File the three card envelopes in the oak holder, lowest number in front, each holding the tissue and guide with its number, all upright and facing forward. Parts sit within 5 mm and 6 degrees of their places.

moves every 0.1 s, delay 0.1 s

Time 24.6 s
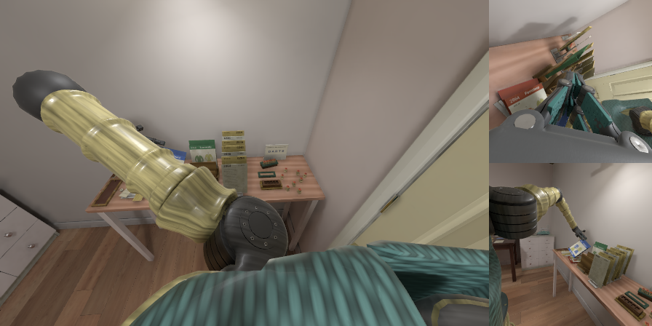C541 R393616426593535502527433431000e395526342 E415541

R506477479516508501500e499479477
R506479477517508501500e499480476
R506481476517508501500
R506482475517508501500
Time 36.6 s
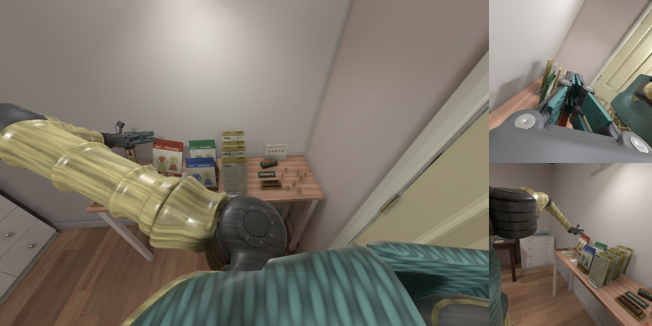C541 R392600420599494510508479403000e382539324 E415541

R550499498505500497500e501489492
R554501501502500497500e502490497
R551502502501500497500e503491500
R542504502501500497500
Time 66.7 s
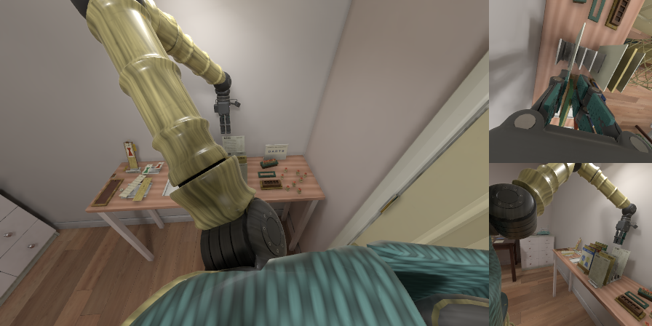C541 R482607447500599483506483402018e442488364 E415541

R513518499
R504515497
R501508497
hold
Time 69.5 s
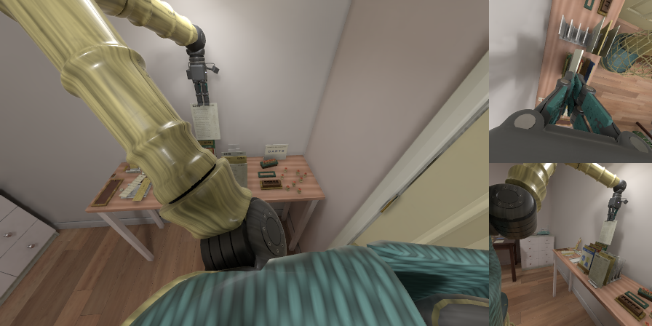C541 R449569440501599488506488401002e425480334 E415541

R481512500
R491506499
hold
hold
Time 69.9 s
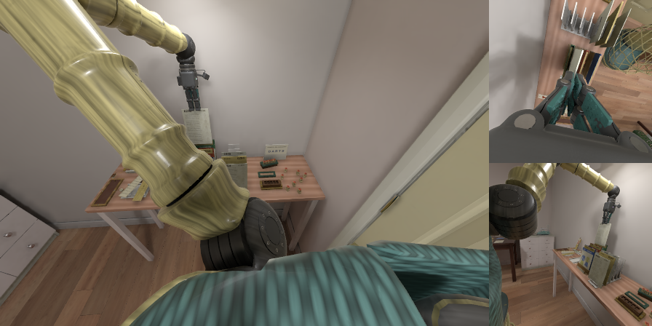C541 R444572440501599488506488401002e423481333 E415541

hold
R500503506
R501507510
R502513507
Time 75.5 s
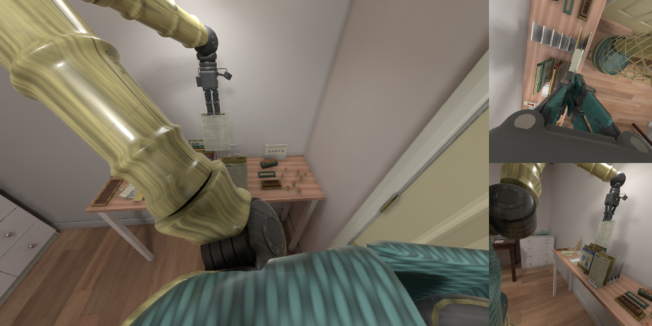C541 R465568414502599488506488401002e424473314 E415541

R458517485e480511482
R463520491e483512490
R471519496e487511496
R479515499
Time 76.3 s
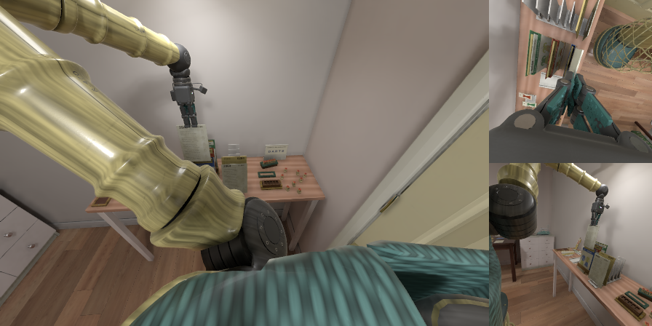C541 R446577410501599487506487401002e414480308 E415541

R501505503
R501510506
R501515505
R500519500
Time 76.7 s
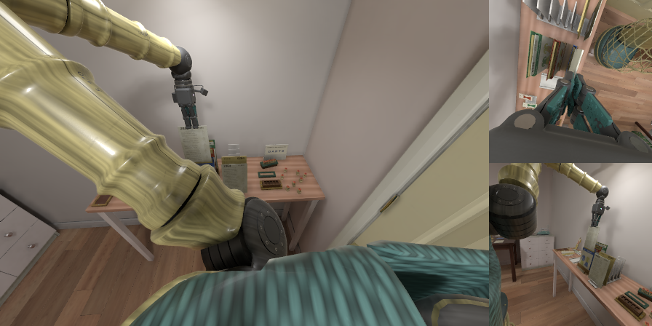C541 R446582412501599487506487401002e414481312 E415541

R500524496500500500500
R500531495499500500500e493510511
R501539495498500500500e492513515
R501545494e492514516
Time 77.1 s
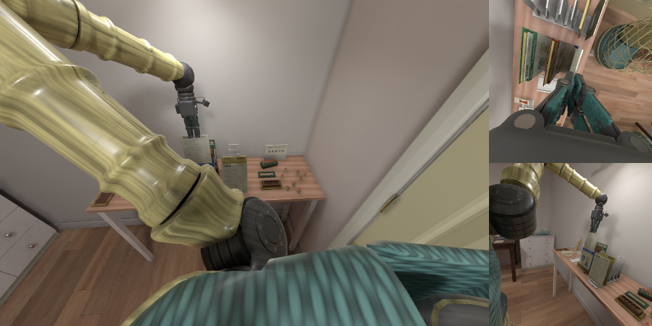C541 R446596410501599485506485401002e411485317 E415541

R501545493499500500500e493514516
R501542492e493513516
R501535492e495511513
R500526494e497508510
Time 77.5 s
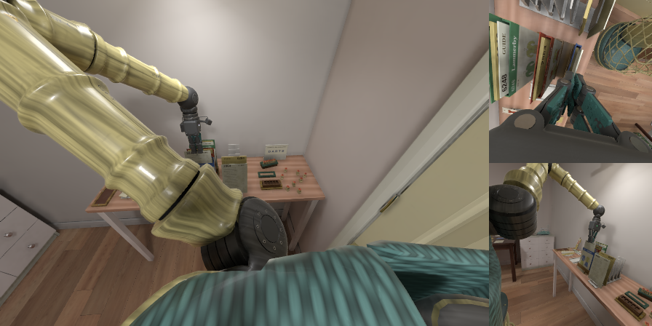C541 R446614407502599484506484401002e408491323 E415541

R500514497
R500503498500500500500
hold
hold
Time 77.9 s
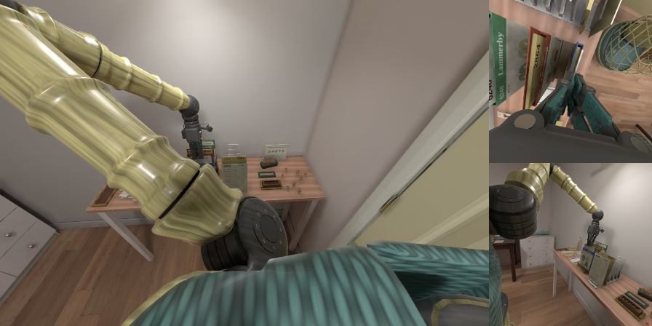C541 R446618406501599484506484401002e408492325 E415541

R500491502500500500512
R502482503
R513476501
R525476498
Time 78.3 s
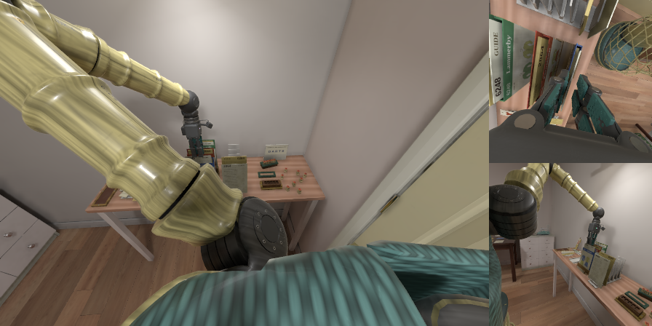C541 R449612407501599484506484401018e410489323 E415541

R538484495499500500500e514488505
R546494494e516491513
R548502493e518491518
R548507493e518493523
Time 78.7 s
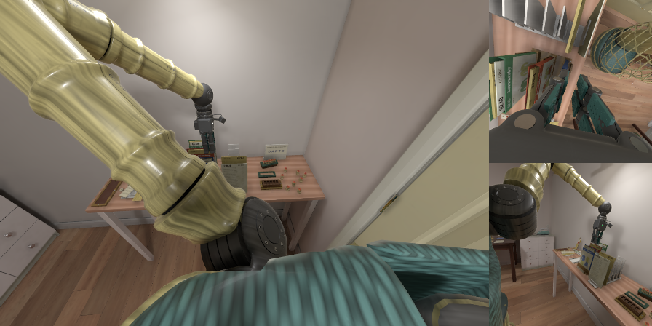C541 R470608404501599483506483402018e418484328 E415541

R548513492e519496527
R546518492e520499530
R537524493499500500500e518502530
R528527493
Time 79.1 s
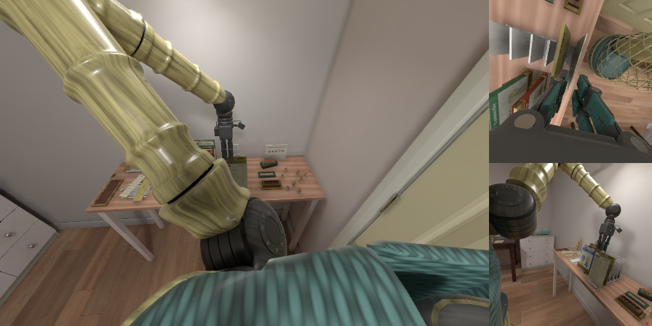C541 R486616402500598483506483402018e427482341 E415541

R515524494
R504518496
R500509497
R501502498
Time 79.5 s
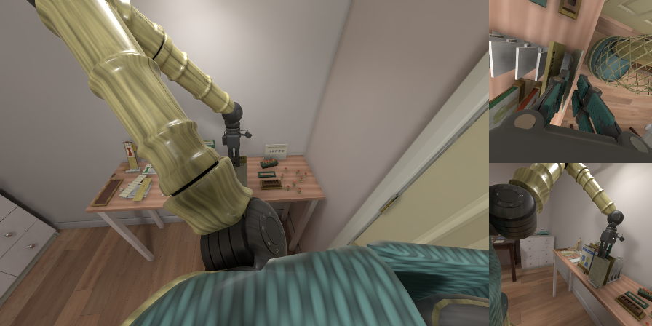C541 R491624400501598482506482402018e430484347 E415541

hold
R500500500
R499500500
hold
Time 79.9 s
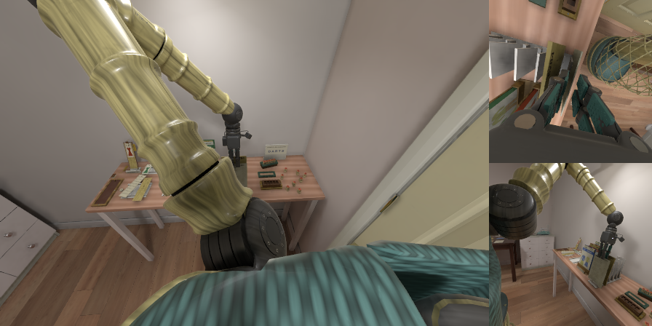C541 R491624400501598482506482402018e430484347 E415541

R499500500
R498502500501500499500
R498502499
R499501499
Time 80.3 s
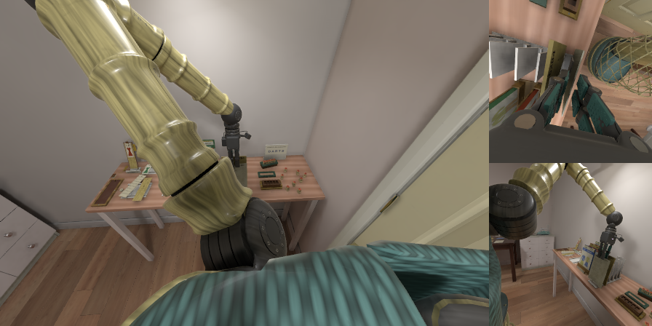C541 R490625400502599483506483402018e429485347 E415541

hold
R500500500500500501482
hold
R500499499500500500500
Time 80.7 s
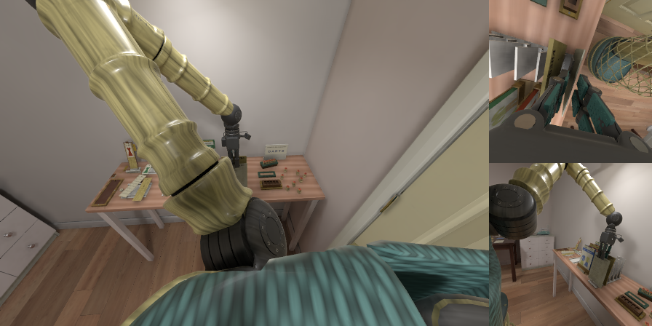C541 R490625400501599483506483402018e430484347 E415541

hold
hold
hold
hold
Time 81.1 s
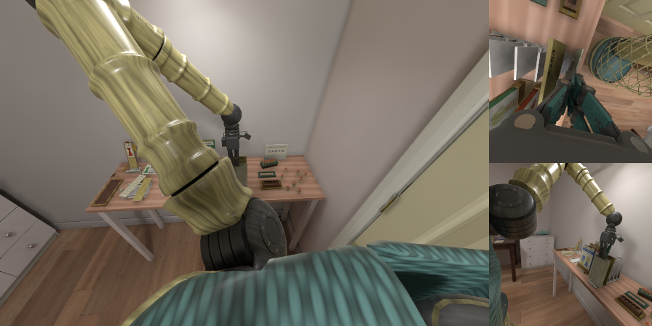C541 R490625400501599483506483402002e429484347 E415541

hold
R500498500
R499488499501500500500
R498475499502500500500
R496462498503500500500
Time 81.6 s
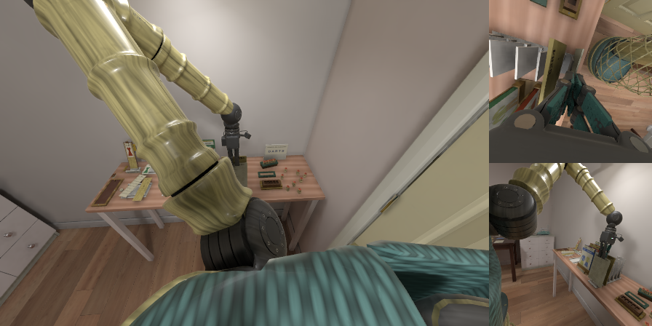C541 R489621400501599484506484401002e429482342 E415541

R496454497503500500500
R496450498503500500500e492486460
R496449498503500500500e492488459
R495448499504500500500e494489460
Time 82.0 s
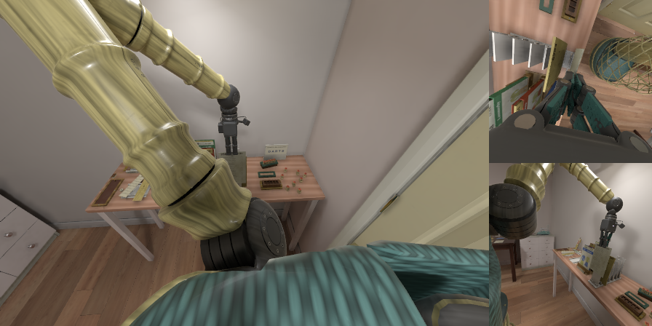C541 R488601399501599489506489401002e426475325 E415541

R493448500504500500500
R488450503
R481455508501500500500
R471465516
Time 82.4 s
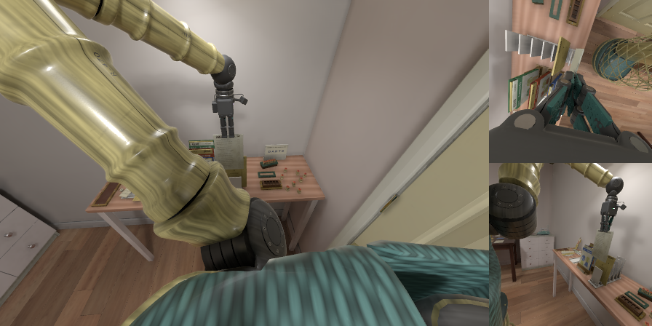C541 R483579400501600494506494400002e424472310 E415541

R462476521e487510495
R458487525498500500500e485514506
R456496528497500500500e487514513
R456501529497500501500e489514517
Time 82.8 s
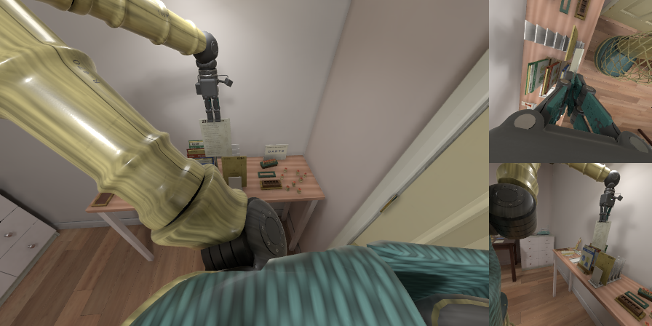C541 R467569410502600492506492400002e418477311 E415541

R457502528497501501500
R460504526
R465508523498500500500
R478512516
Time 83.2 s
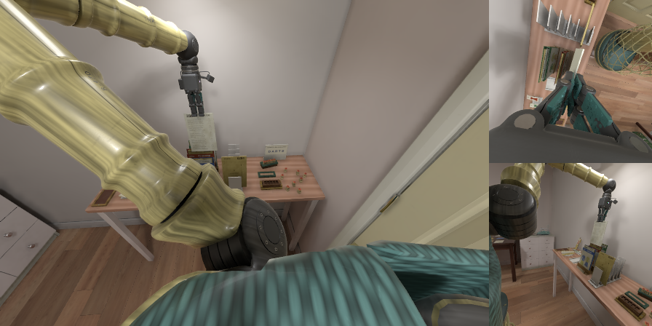C541 R449570422502599488505488401002e414484318 E415541

R491515509
R498510503
R500503499500500501500
hold
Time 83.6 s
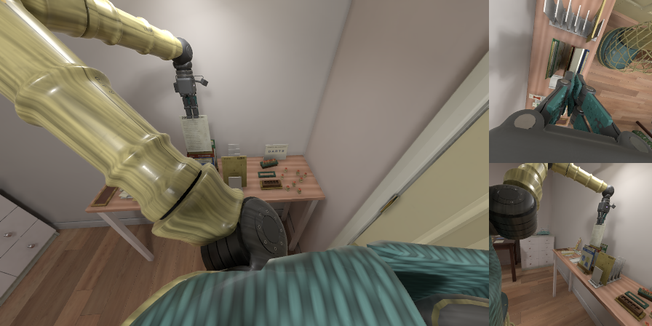C541 R445575425501599487506487401002e413485321 E415541

hold
R501505505e497505505
R501510508501499500500
R501515505
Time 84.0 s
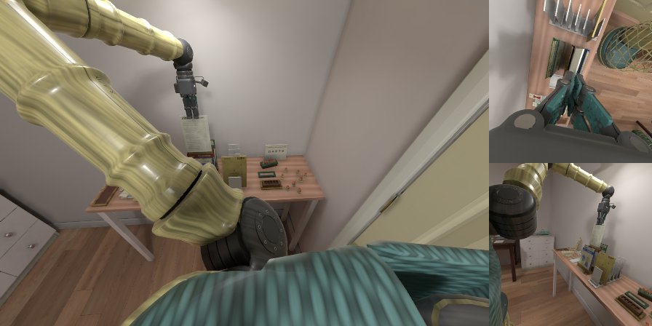C541 R445576427501599487506487401002e412487324 E415541

R501518499500500500500
R501523496499500500500
R500530495499500500500
R500539495499500500500e493513511
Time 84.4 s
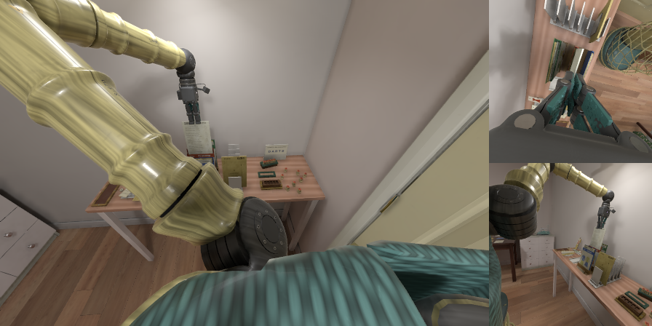C541 R445586427501599486507486401002e411489327 E415541

R501544494498500500500e491516512
R501545492e492516513
R501544492e493514511
R501536492e495512510
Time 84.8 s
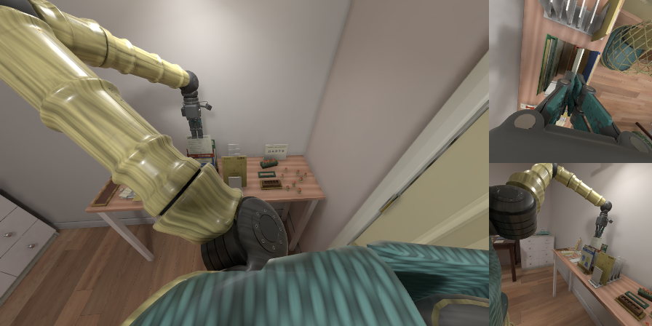C541 R445608424501599484506484402002e408497332 E415541

R500525494500500500500e497509507
R500513497e498505504
hold
hold
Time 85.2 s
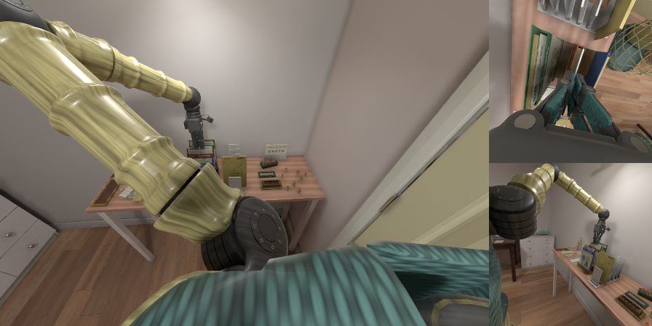C541 R445616422501599484506484402002e407499334 E415541

hold
R500499499500500500512
hold
hold
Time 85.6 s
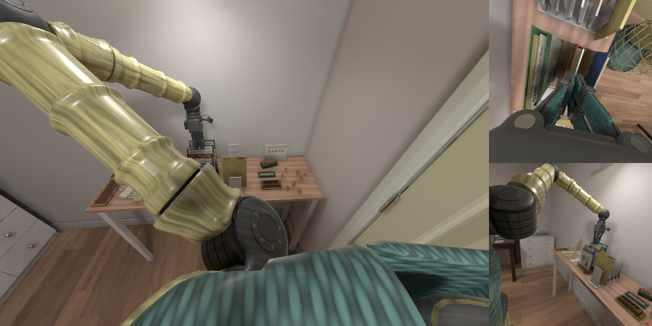C541 R445616422501599484506484402019e407499334 E415541

hold
R500498500
R500490501
R502481502500500500540
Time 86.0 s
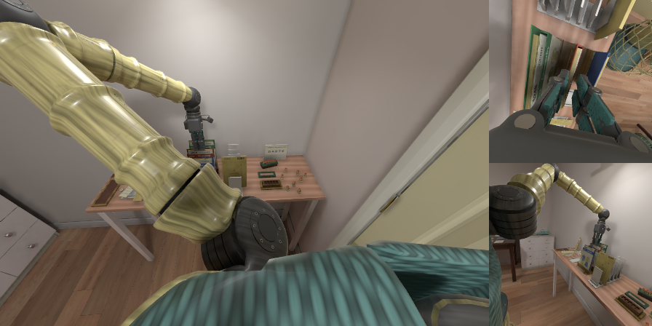C541 R445615422501599484506484402018e407498334 E415541

R510472498500500500540
R519469492500500500540e508484489
R528474485500500500534e509484488
R534482480e511483490
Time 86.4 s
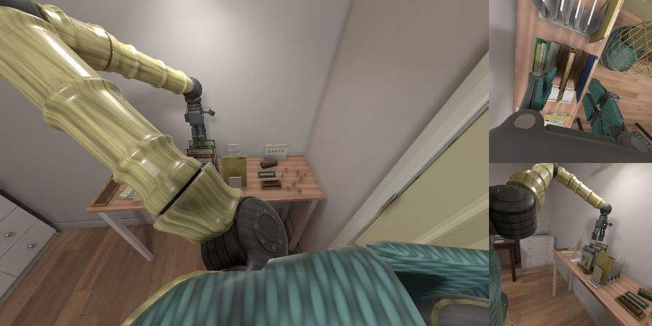C541 R453602420501599484506484401076e411491330 E415541

R537486478e511484492
R536487479e511485493
R530489481e509488494
R522492485e507492496
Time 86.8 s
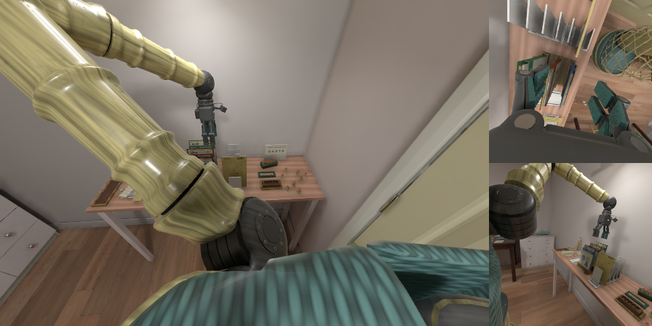C541 R467597411501599484506484401080e416484326 E415541

R512496492e503497499
hold
hold
hold
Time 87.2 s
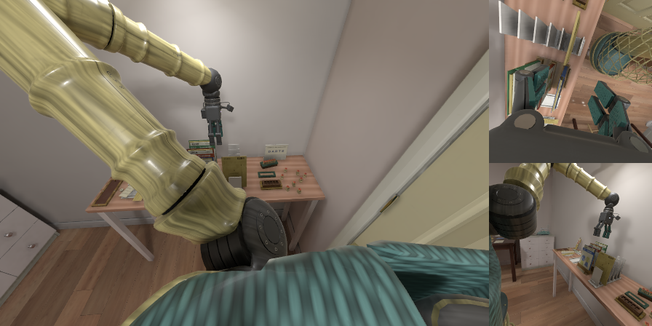C541 R471596409501599484506484402080e417483326 E415541

R501499499
hold
hold
hold
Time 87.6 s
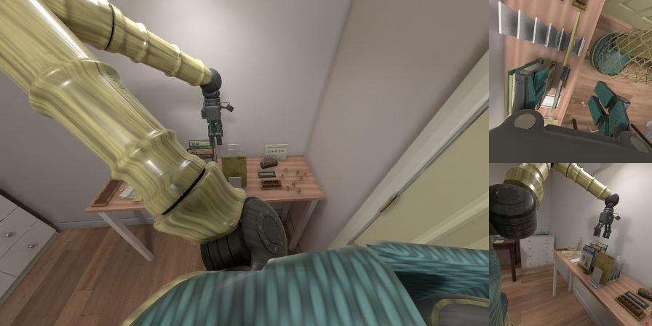C541 R471595409501599484506484402080e417484326 E415541

hold
hold
hold
hold
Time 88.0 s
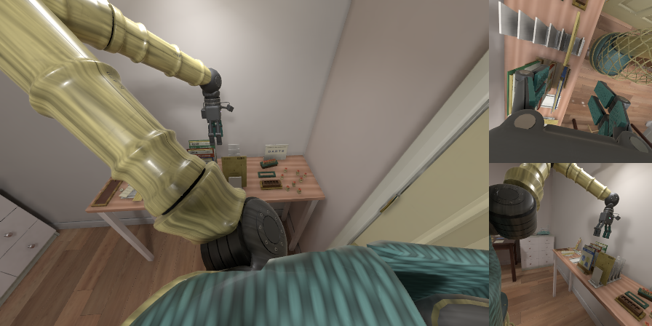C541 R471596409501599484506484402080e417484326 E415541

hold
hold
hold
hold
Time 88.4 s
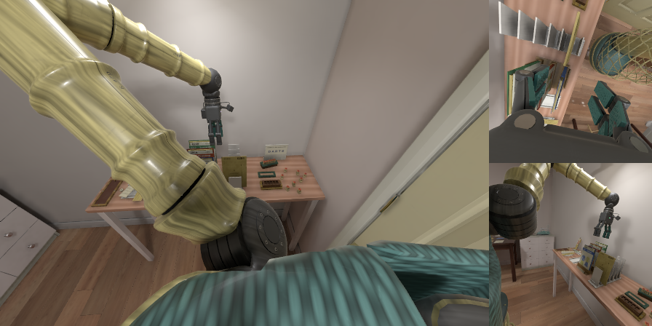C541 R471596409501599484506484402080e417484326 E415541

done
